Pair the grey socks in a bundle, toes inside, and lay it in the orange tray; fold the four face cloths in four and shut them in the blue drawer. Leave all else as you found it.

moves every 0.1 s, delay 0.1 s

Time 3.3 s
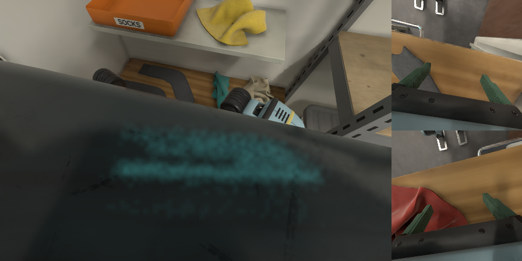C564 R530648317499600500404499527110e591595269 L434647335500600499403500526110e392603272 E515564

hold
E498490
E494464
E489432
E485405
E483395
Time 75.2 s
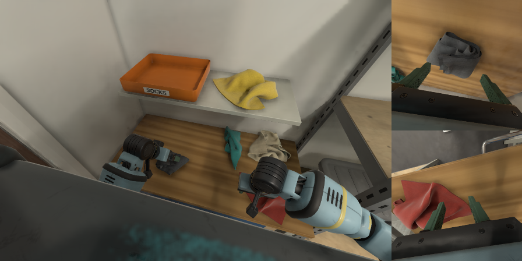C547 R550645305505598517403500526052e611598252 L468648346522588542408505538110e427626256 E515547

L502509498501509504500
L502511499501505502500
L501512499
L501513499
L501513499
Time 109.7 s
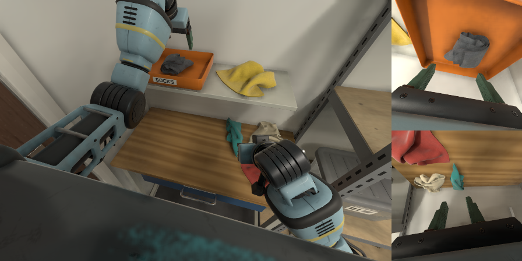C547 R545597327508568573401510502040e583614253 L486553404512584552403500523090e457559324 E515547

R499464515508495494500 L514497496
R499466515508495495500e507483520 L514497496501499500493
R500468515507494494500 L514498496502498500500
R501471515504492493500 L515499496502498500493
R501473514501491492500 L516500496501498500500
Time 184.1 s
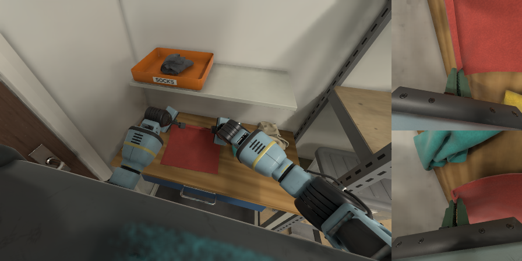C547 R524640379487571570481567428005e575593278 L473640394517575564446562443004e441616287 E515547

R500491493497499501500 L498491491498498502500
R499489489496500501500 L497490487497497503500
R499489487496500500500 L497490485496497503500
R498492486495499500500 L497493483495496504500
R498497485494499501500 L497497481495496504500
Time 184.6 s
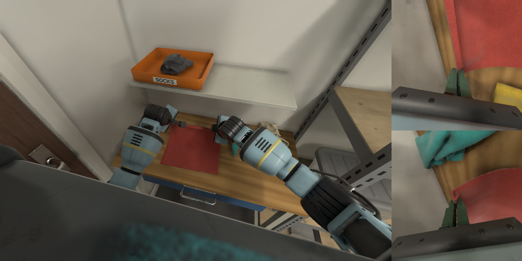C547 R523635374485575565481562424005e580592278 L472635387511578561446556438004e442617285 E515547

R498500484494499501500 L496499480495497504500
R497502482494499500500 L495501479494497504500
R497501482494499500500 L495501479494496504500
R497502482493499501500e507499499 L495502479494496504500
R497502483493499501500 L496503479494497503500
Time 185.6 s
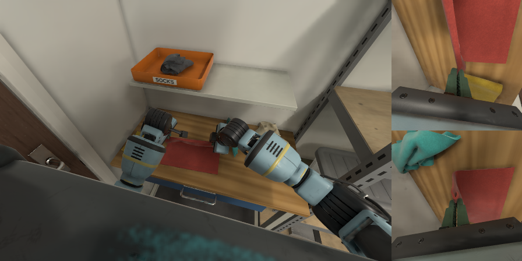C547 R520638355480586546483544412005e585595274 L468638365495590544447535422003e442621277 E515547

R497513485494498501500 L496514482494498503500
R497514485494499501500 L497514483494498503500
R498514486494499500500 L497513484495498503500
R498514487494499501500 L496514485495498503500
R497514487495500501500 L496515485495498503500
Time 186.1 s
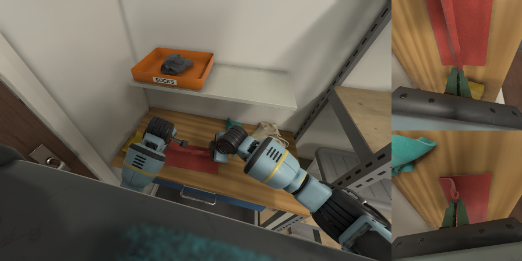C547 R519646347478591536485533407005e585597272 L466646355489593535449525418003e442624271 E515547

R498513488495500501500 L497514487495499503500
R498511491496499501500 L498512490496499503500
R499508494497499501500 L498509493497499502500
R499506496498500500500 L499506495
R500503498 L500502497499500500500
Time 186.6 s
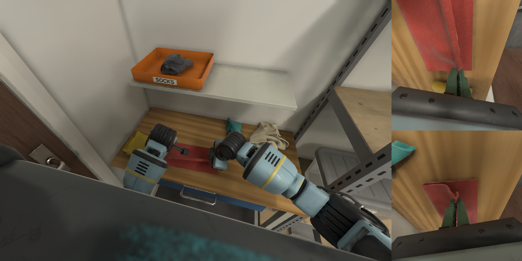C547 R517652342476592530485526405005e584599270 L465652349484595528450516415003e442625269 E515547

R500501499499500500500
hold
hold
R502500498 L501501500
R503500497 L503502499
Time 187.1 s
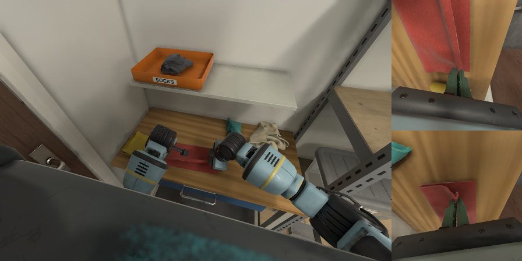C547 R517652342476593529485526405005e584600270 L465652349484595527450516415003e442625268 E515547

R503501498 L503502499
R502500499
hold
hold
R500499498500500500540 L499499498500500501540
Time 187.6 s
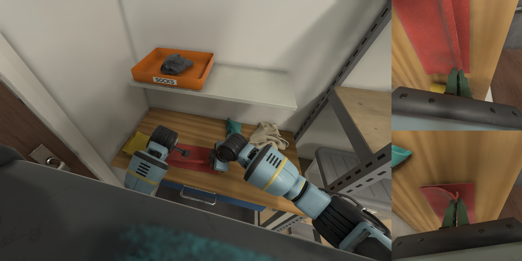C547 R518652341476593529485526405005e585600269 L466653349484595527450516415003e442625268 E515547

R499498496500500500540 L499497496500500501540
R499496494500500500537 L498495495500500500540
R498493494 L498494494499500500528
R499491496 L499492495
R500490497 L500490497500500500500
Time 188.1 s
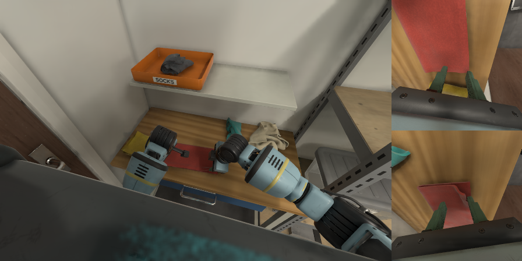C547 R518650339476593529485526405048e587600269 L465651346484595527449515415048e442625267 E515547

R501490498 L500490498
R502491499 L499491499
R502493499 L499493500
R501496499 L500495500
R500498500
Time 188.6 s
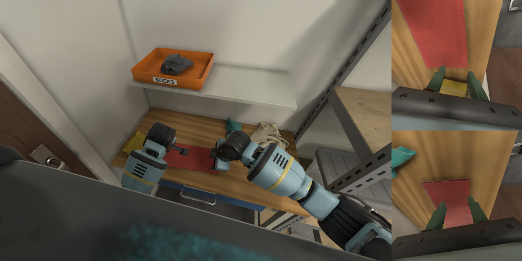C547 R519645338476593529485526405048e588599269 L465646346484595527449516415048e442625268 E515547

R500499500
hold
hold
R503499500500502500500 L501499501500502500500
R506498499499503501500 L503498502500505500500e495499505
R510498499499505502500 L506497502499508500500
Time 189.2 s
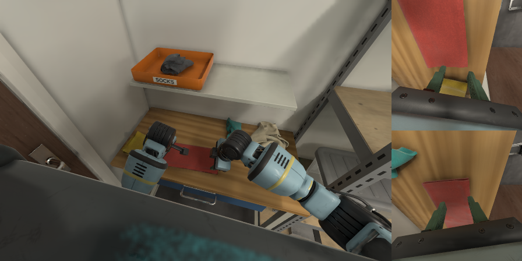C547 R520644338476593529483526405048e589599269 L465645346485595527447516416048e441624269 E515547

R514497499500507502500 L508496502499511501500
R517496498500507501500 L510495503499513501500
R518496497499508501500 L512496503499514501500
R519496498499509502500 L514498503499514501500
R519496498500509502500 L514498502499514501500
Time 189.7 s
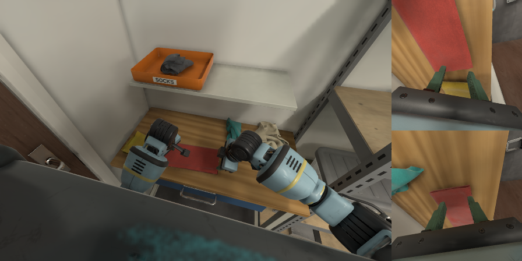C547 R528642336477592531470524408048e596600264 L471643347489595529430513430048e440623273 E515547

R519497497500509502500 L515498502499514501500
R519496497500508502500 L516499502499514500500
R519496497499508502500 L518500502499514500500
R519497496499509502500 L518500502499514501500
R519498496500509502500 L519499502499514501500
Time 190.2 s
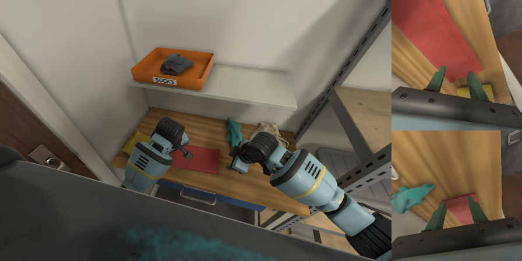C547 R539640335479592534454521414048e602600259 L480643348496596529413511452048e441621277 E515547

R520497496500509502500 L520499501499514501500
R520497495499510502500 L520500501499514502500
R519498494498512503500 L520501502500513503500
R520498495498513504500 L522503501501512504500
R520498496498513504500 L523504501501511505500
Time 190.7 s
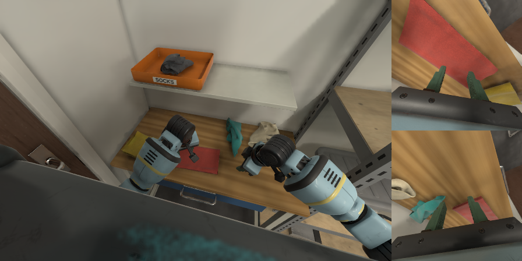C547 R550639332482591536436517425048e608601252 L491643349499596528403506475048e445619281 E515547

R520498495498514504500 L525505500501511505500
R520497495498514505500 L527505500501511504500
R521498494498513505500 L528507500501511504500
R521499494498513504500 L529508500501512505500
R521499495498513504500e510497488 L530509500501512505500
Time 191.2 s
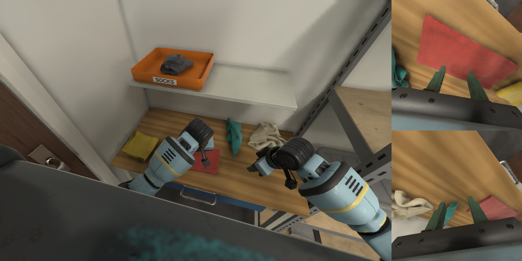C547 R561637329483591537418508444048e613601245 L506646349497595530400497497048e453616285 E515547

R520498495499513504500e510497488 L531509500501511504500
R518498495499512504500 L529509499501510504500
R516500495498510503500 L524509498500508503500
R512499497499507502500 L517505500501506502500
R508500498499505501500 L511504500501504501500
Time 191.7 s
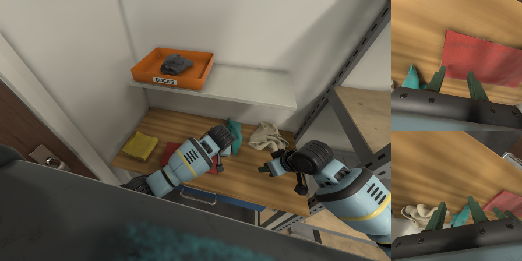C547 R571637327485591538407501463048e617600240 L520651349495595532402490515048e462612288 E515547

L506502500500502501500
hold
hold
hold
hold
L500502500
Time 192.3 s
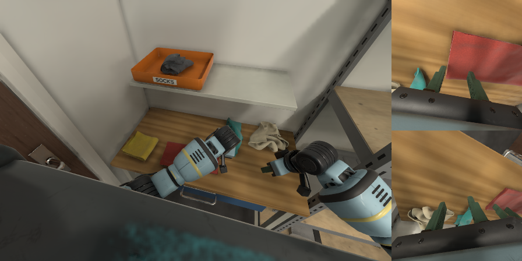C547 R572637326486592538406500466048e618600240 L523652349495594532402488518048e463611288 E515547

L500504500
L500506500
L500508500
L500510500e497501501
L500510500
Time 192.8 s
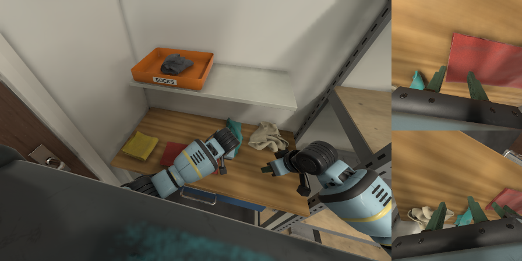C547 R572637326486592538406500466048e618600239 L523656349495595532402488518048e463612288 E515547

L500509500
L501507500
L500506500
L500504500
R500500500
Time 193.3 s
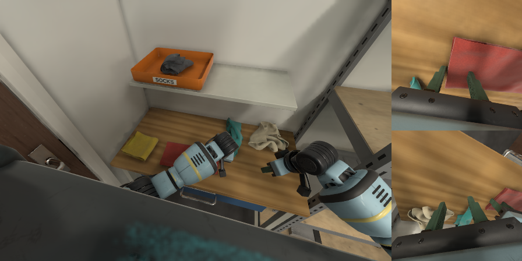C547 R572637326486591538406500466048e618600239 L523659349495594532402488518048e463612287 E515547

hold
hold
L500502500
L500503500
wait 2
L499503500500500500497
hold
L498503501500500501497
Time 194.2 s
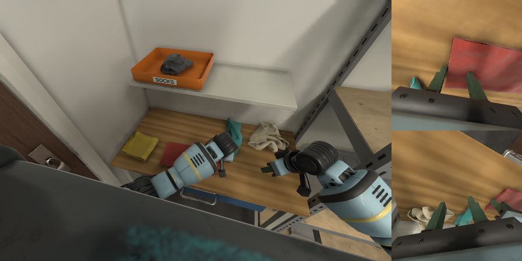C547 R572637326486592538406500466048e618600239 L523659349495594533402489518044e463612287 E515547

L497503501
L497503501500500501497
L496503501
L496503501500500502497
L496503501
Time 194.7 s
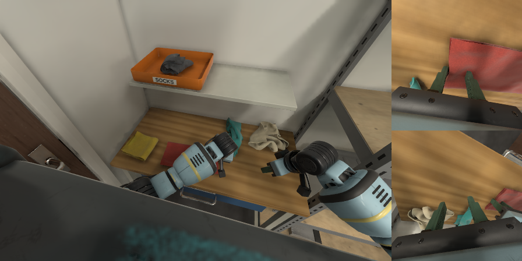C547 R572637326486592538406500466048e618600240 L522659349495594533402488519036e462612287 E515547

L496503501500499501497
L495503501500499501500
L496503501500500501497
L496503501
L496503501500500502497
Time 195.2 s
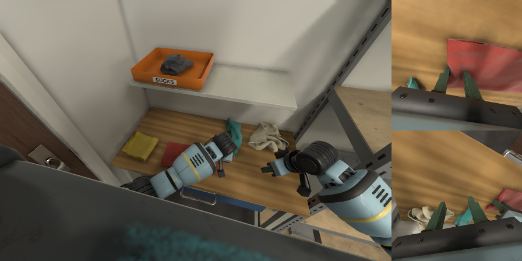C547 R572637326486591538406500466048e618600240 L521659349494594533403487518031e462612287 E515547

hold
L497503501500500501497
L496503501
L497503501500499501497
L497503500
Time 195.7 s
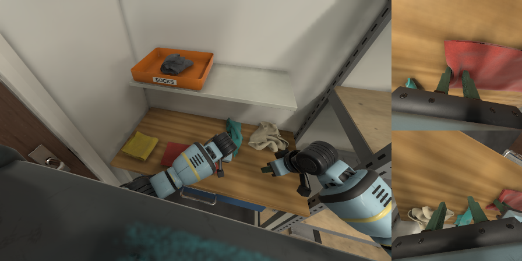C547 R572637326486591538406500466048e618600240 L520659350492594533403485518022e462612288 E515547

L497502500500500501497
hold
L497503500499500500497
hold
L497503501500500501497
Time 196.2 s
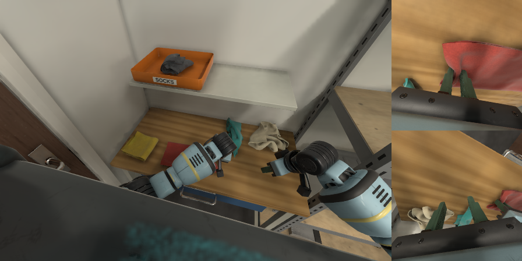C547 R572637326486591538406500466048e618600239 L520659350492594533403485518016e461612288 E515547

hold
L497503500500500501497
hold
hold
L498503500499500500497
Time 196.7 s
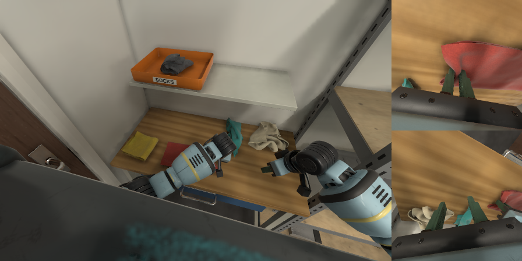C547 R572637326486592538406500466048e618600239 L519659350491594534403484518012e461612288 E515547

L498503500499500500497
L499503500500500500497
hold
hold
L499504500
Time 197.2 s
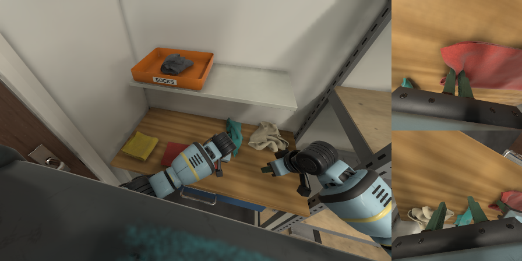C547 R572637326486591538406500466048e618600240 L519659350491594534403484518008e461612288 E515547

hold
L499504500499500500497
L499504500499500500504
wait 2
L500500500
L499496500500500499500
L499491501500500497500
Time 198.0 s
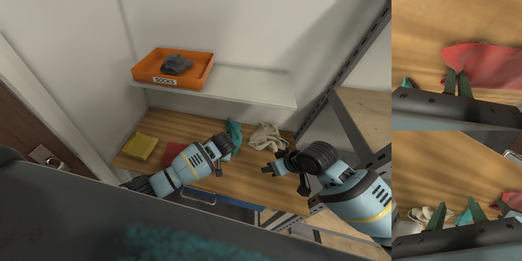C547 R572637326486592538406500466048e618600239 L519658350491594534403484518007e461613288 E515547

L498486501500500496500
L496482501500500496500
L495481501500500496500
L493482501500500495500
L491482502501500495500
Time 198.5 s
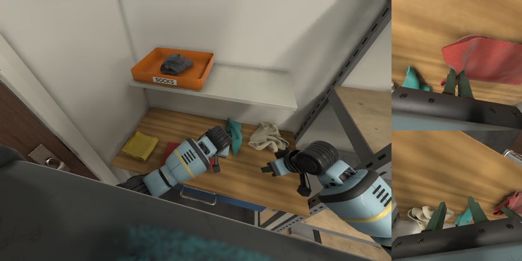C547 R572637326486591538406500466048e618600239 L517649350498594534402491518007e456614288 E515547

L488483502501500495500
L487484502500500495500
L486487502500500494500
L485490503499500494500
L484492503499500493500
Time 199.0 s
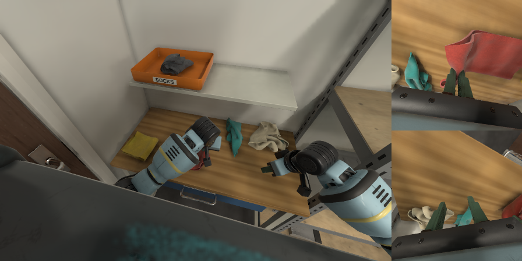C547 R572637326486591538406500466048e618600239 L510641352508593535402501518007e448615287 E515547

L483493503499500493500
L482495503498500493500
L481495504498500493500e480501498
L481497504498500493500
L481500504498500492500
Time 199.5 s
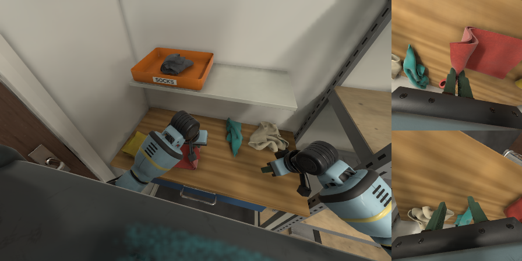C547 R572637326486591538406500466048e618600240 L500637354520592533403515518007e438617286 E515547

L481503503498500493500
L481504504499500493500
L482505504498500493500
L482507503498500494500
L483507503498500494500
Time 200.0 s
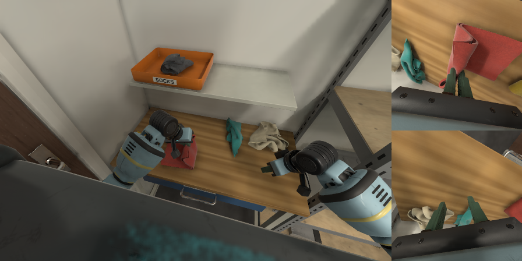C547 R572637326486591538406500466048e618600240 L489639356532590529406528517007e429618281 E515547

L483508503498501493500
L484509503498501493504
L484511503497500494500
L485513503497500494500
L486515503497501494500
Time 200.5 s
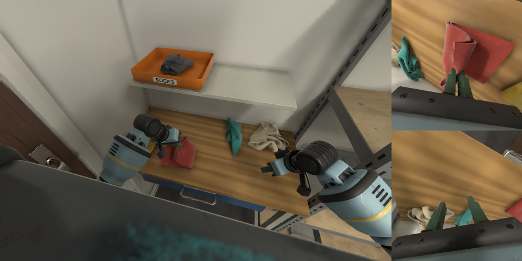C547 R572637326486591538406500466048e618600240 L480644357543587525410540516006e423619278 E515547

L487515502497501494500
L488514503497501494500
L490514502497501495500
L492512501497501495500
L495509501498501496500
